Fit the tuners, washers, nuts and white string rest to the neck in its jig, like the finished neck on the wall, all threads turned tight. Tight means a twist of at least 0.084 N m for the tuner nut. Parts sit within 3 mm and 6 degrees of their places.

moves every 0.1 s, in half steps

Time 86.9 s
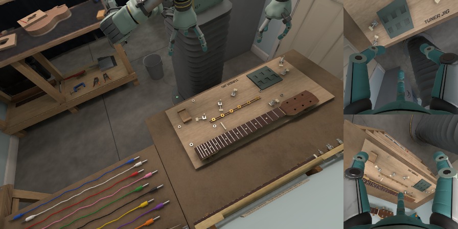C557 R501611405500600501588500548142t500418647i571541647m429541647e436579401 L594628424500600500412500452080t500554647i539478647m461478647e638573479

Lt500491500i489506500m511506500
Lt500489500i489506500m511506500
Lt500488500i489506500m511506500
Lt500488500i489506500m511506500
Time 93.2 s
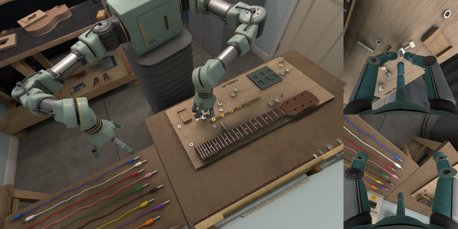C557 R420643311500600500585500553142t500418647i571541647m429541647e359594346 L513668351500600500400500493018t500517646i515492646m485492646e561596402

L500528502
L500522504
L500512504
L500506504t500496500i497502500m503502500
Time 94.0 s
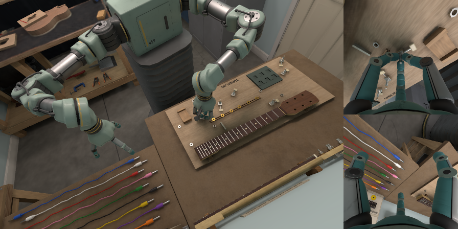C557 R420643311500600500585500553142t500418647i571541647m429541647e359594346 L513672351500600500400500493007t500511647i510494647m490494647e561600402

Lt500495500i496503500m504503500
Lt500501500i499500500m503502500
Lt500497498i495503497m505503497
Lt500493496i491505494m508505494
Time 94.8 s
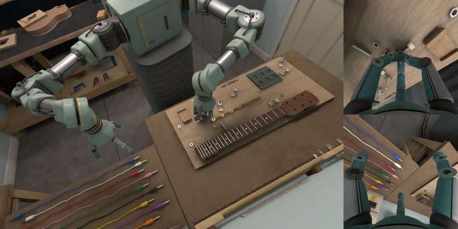C557 R420643311500600500585500553142t500418647i571541647m429541647e359594346 L513672351500600500400500493003t500509646i508495646m491496646e561600402

hold
L502468502
L506442504498496500500e510474507
L529418520496480502500
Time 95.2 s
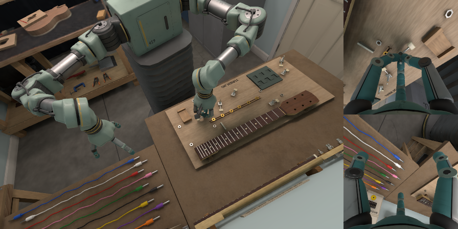C557 R420643311500600500585500553142t500418647i571541647m429541647e359594346 L513667351500600499400500492003t500509646i508495646m491495646e561597402

L558422539494460506500
L591440557490444505500
L609466568488438505500
L616488574488436505500
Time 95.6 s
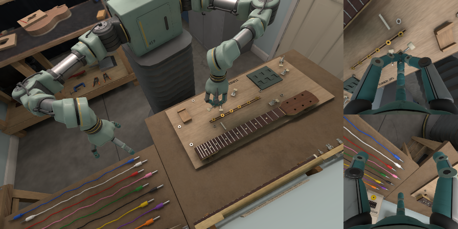C557 R420643311500600500585500553142t500418647i571541647m429541647e359594346 L528658360498600493408496462003t500509646i508495646m491495646e575593414

L618496574488438503500
L618498574488438503500
L616498574488438501500
L616498574488438499500
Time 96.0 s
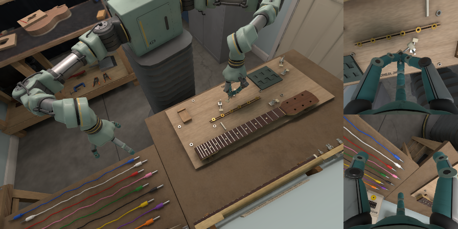C557 R420643311500600500585500553142t500418647i571541647m429541647e359594346 L549658372500599485428490431003t500509646i508495646m491495646e589596435

L616498572488438497500
L618500572488438497500
L618500572488438497500
L618500574490438495500
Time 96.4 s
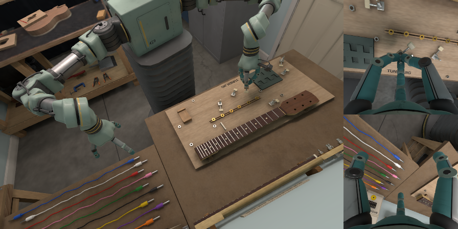C557 R420643311500600500585500553142t500418647i571541647m429541647e359594346 L569658384508598479457485411003t500509646i508495646m491495646e596598456

L616498572490438493500
L616500572490438491500i494506496
L615508570490438491500
L605524565490440491500
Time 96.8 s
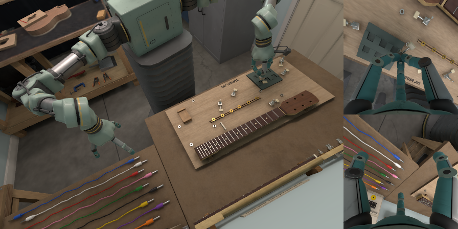C557 R420643311500600500585500553142t500418647i571541647m429541647e359594346 L590659395520596479492480402003t500509646i508495646m492495646e598599474

L589540555492446492500
L560548537494458492500
L533546522496470494500
L512530509498484496500
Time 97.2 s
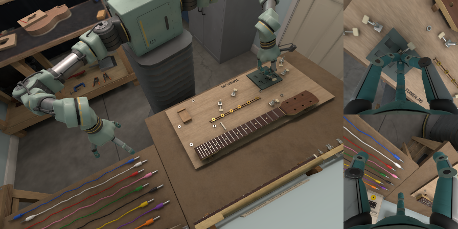C557 R420643311500600500585500553142t500418647i571541647m429541647e359594346 L600667402528594482515477404003t500509646i509495646m492495646e598602481

R498498502
L498502502
hold
hold
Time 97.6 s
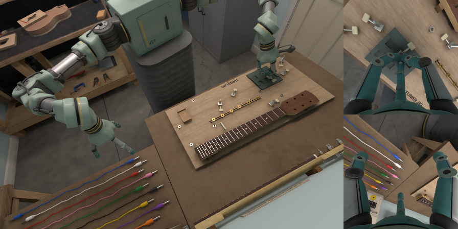C557 R420643311500600500585500553142t500418647i571541647m429541647e359594346 L600668402529594482516477404003t500509646i509495646m492495646e598603481

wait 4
L498496500
hold
hold
L498498500
hold
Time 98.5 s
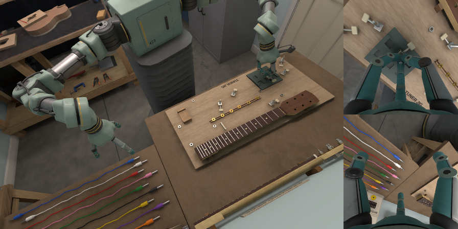C557 R420643311500600500585500553142t500418647i571541647m429541647e359594346 L600668401529594482516477404003t500509646i509495646m492495646e598603480

L498498502
Lt500492496i492507495m509505495
L498504504500496496500t500488493i487510491m514508491
L496510502498496494500t500487493i486510490m515508491
L494512502
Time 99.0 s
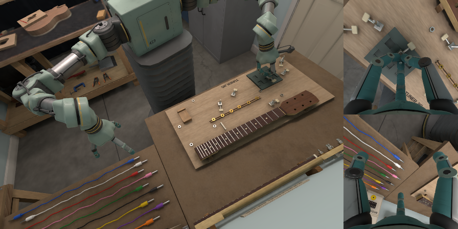C557 R420643311500600500585500553142t500418647i571541647m429541647e359594346 L600669401531594482517477404002t500509646i508496646m492496646e598604480

L496508502500498498500
L494504502
L492500500
L490498501
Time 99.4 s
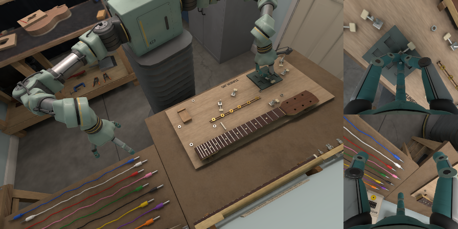C557 R420643311500600500585500553142t500418647i571541647m429541647e359594346 L599670401532593483518477404002t500509646i508496646m492496646e598604479

L494496504502500504500
L500496504503500510500
L506498502505500518500
L508498500507500522500
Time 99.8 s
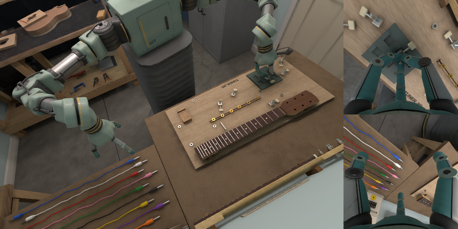C557 R420643311500600500585500553142t500418647i571541647m429541647e359594346 L599670402527595485519479404002t500508646i508496646m492496646e598604479

L508498498509500524500
L508498498509500524500
L508500498509500524500
L510502499509500522500
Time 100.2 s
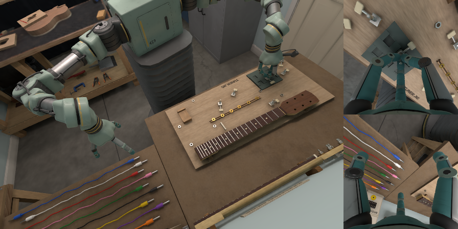C557 R420643311500600500585500553142t500418647i571541647m429541647e359594346 L600671401513599490521487403002t500509646i508496646m492496646e598604477

L508502498509500522500
L508502498
hold
L502500500
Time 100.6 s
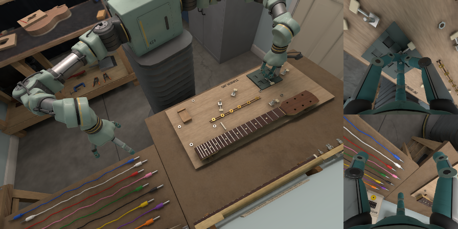C557 R420643311500600500585500553142t500418647i571541647m429541647e359594346 L601672401503600494522493403002t500509646i508496646m492496646e598604475

L500500502500500500500
hold
hold
Lt500490494i489507493m511507493
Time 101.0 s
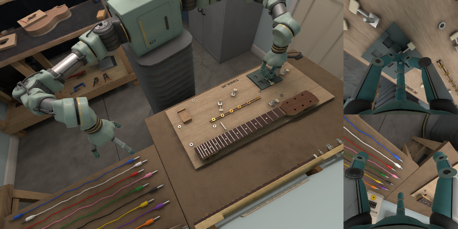C557 R420643311500600500585500553142t500418647i571541647m429541647e359594346 L601672401503600494522493403002t500509646i508496646m492496646e598604474

Lt500497498i496502498m504502498
Lt500501500i501500500m499500500
Lt500502500i502499500m498499500
Lt500503500i503498500m497498500
Lt500503500
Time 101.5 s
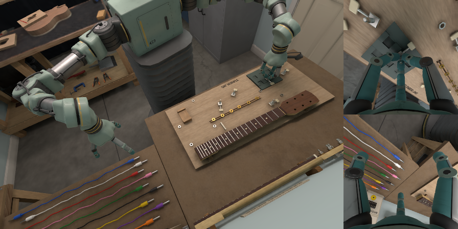C557 R420643311500600500585500553142t500418647i571541647m429541647e359594346 L601672401503600494522493403007t500511646i510495646m490495646e598604474

hold
Lt500502500i501499500m498499500
L500492502t500503500i503498500m497498500
L500472502t500503500
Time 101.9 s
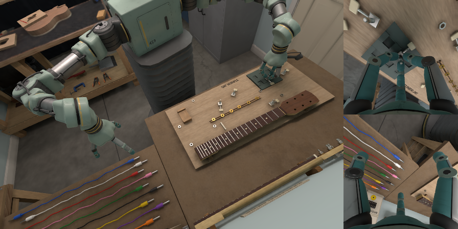C557 R420643311500600500585500553142t500418647i571541647m429541647e359594346 L601672401503600494522493403014t500515646i513493646m487493646e598604475

L504450506500502500500
L521444525502514500500
L543450550504530502500t500501500
L566470575504542502500
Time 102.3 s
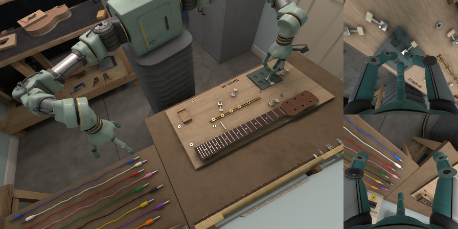C557 R420643311500600500585500553142t500418647i571541647m429541647e359594346 L606663405502600495512495401017t500517646i515492646m486492646e598600478

L580486588504548502500
L585496594506550502500
L585498594506550500500
L580498588506548500500
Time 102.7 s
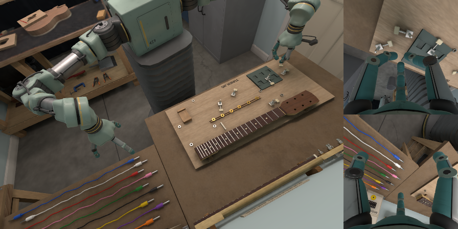C557 R420643311500600500585500553142t500418647i571541647m429541647e359594346 L620662421500600498483498401018t500517646i515492646m486492646e597597488

L570498580504542500500
L553504561504534500500
L536510540502524498500
L517510519
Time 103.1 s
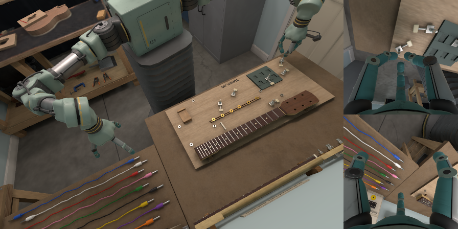C557 R420643311500600500585500553142t500418647i571541647m429541647e359594346 L629664431500600499465499406018t500517646i515492646m486492646e597597493

L506506508
hold
hold
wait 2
L498508502
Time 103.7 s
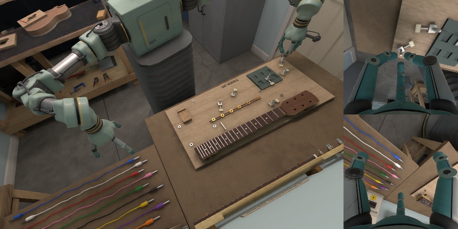C557 R420643311500600500585500553142t500418647i571541647m429541647e359594346 L630664431500600500464500407018t500517646i515492646m486492646e596597493

L496520502
L496530502
L496532502
L498528502
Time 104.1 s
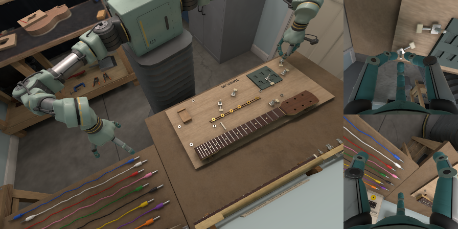C557 R420643311500600500585500553142t500418647i571541647m429541647e359594346 L630669431500600500464500407018t500517646i515492646m486492646e596599493

L498522502
L500512502
Lt500496500i497501500m503502500
L498500502i496502500m504502500
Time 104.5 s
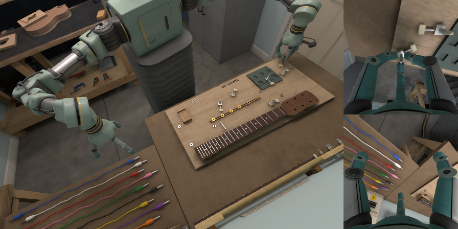C557 R420643311500600500585500553142t500418647i571541647m429541647e359594346 L630672431500600500464500407017t500516646i514492646m486492646e596600493

Lt500495500
Lt500495500i496502500m504502500
Lt500496500i496502500m504502500
Lt500495500i496502500m504502500
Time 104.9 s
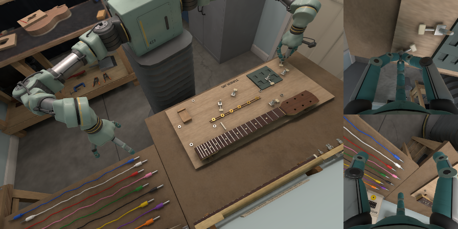C557 R420643311500600500585500553142t500418647i571541647m429541647e359594346 L629672431500600500464500407007t500511647i510494647m491495647e596600493

Lt500501500i500501500m504502500
Lt500498499i497502498m503502498
Lt500494496i492505495m507504495
Lm506503496
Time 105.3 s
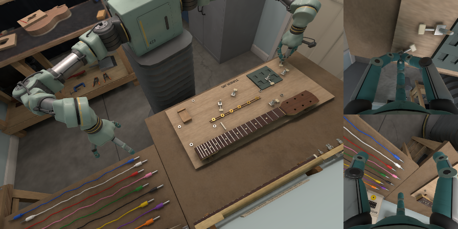C557 R420643311500600500585500553142t500418647i571541647m429541647e359594346 L629672431500600500464500407004t500510647i509495646m492496646e596600493

Lt500495498i494503497m504502498
Lm504502498
hold
Lm505503497
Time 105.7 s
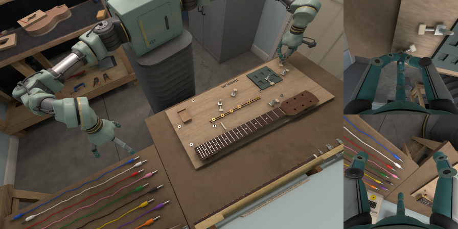C557 R420643311500600500585500553142t500418647i571541647m429541647e359594346 L630672431500600500464500407004t500510647i509494646m492495646e596600493

hold
Li494504497
L498494500500498500500
L498472500498494500500t500495497
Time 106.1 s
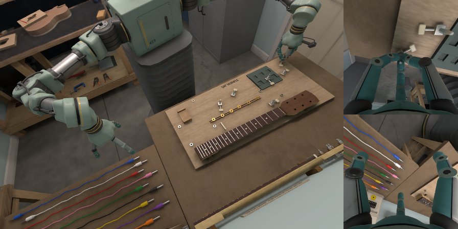C557 R420643311500600500585500553142t500418647i571541647m429541647e359594346 L629672431500600500464500407004t500510647i509494646m492496646e596600493

L494446496494486498500i494504496
L479422479488466493500m506503497
L460416458481446487500i493505496
L439434433477434483500
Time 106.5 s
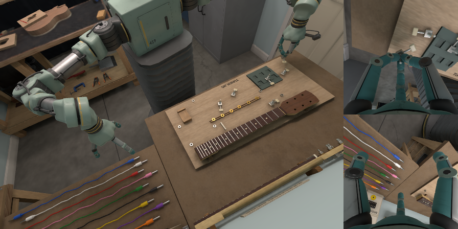C557 R420643311500600500585500553142t500418647i571541647m429541647e359594346 L627662428504600494480495402004t500510646i509495646m492495646e596597496

L426458414475428481500m506504496
L417480402477428479500t500494497e511498450
L417496402479428477500e512508431
L434524421485442479500i492505496e512512431
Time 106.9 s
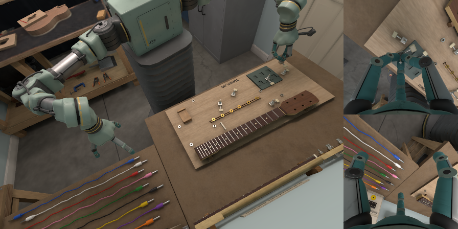C557 R420643311500600500585500553142t500418647i571541647m429541647e359594346 L615657412521597486519482404003t500510646i509495646m492496646e597597491

L455552448489458485500e507526442
L477562477494476494500e502532460
L490552493496490498500e499530480
L498532502e499520490
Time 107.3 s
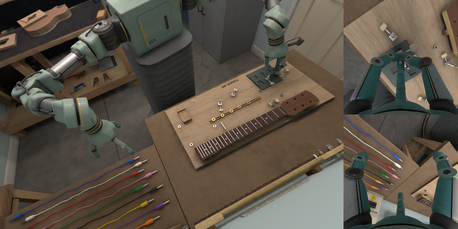C557 R420643311500600500585500553142t500418647i571541647m429541647e359593346 L609666405530595486536476410003t500510646i509495646m492496646e598601483

L500516504e500506496
Le500504494
hold
hold
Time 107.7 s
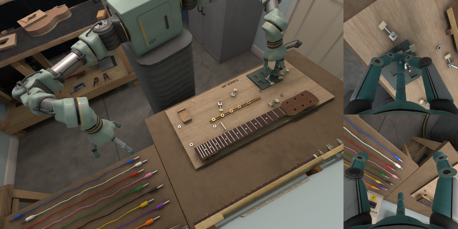C557 R420643311500600500585500553142t500418647i571541647m429541647e359594346 L609668405530594486536475410003t500510646i509495646m492496646e598603483

hold
hold
L498504504498498494500t500492496i491506494m508504495
L498512506496496492500t500488494i486509491m513507492
L496514506496496492500t500488493i485510489m514508491
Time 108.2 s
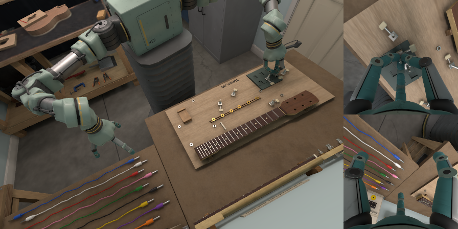C557 R420643311500600500585500553142t500418647i571541647m429541647e359594346 L609669405532594486536474411003t500509646i509495646m492496646e597603483

L498510504t500488493i485510490
L494502500
L490500499
L490498501502500502500
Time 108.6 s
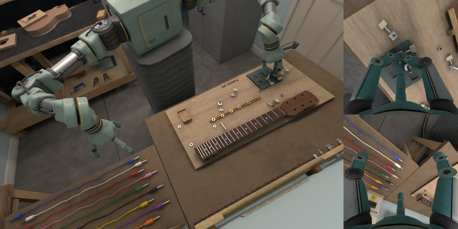C557 R420643311500600500585500553142t500418647i571541647m429541647e359594346 L608670405534593485537472411002t500509646i509495646m493496645e597604483

L494496506502500504500
L500496504503500512500
L504496502507500518500
L508498500509500522500
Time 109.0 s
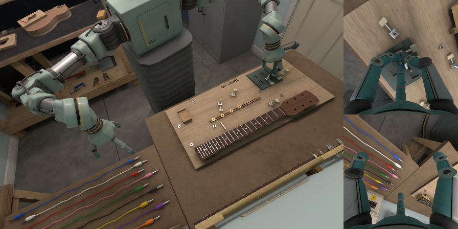C557 R420643311500600500585500553142t500418647i571541647m429541647e359594346 L608670406529595487538476411002t500509646i509495646m493496645e597604483

L508498498509500522500
L508498498509500522500
L508500496509500524500
L508500498509500524500
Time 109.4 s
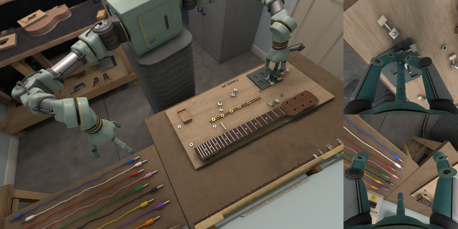C557 R420643311500600500585500553142t500418647i571541647m429541647e359594346 L609671405516599492541487410002t500509646i509495646m493496645e598603480

L508502498509500522500
L506502498505500514500
L506502498
hold
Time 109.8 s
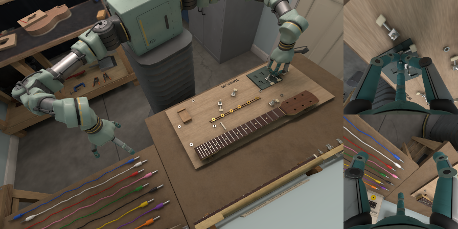C557 R420643311500600500585500553142t500418647i571541647m429541647e359594346 L610672405505600496542495409002t500509646i509495646m493496645e598603477

L500498502500500500500
hold
hold
Lt500494497i492505495m507503496
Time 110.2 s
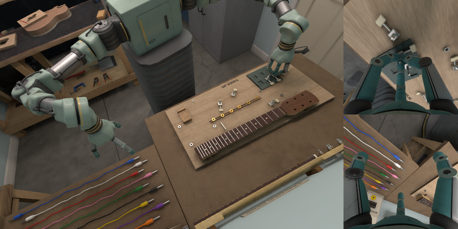C557 R420643311500600500585500553142t500418647i571541647m429541647e359594346 L610672405505600496542495409002t500509646i509495646m493496645e598603476

Lt500499500i499500500m501500500
Lt500501500i501499500m499499500
Lt500503500i502499500m498499500
Li502499499m498499499
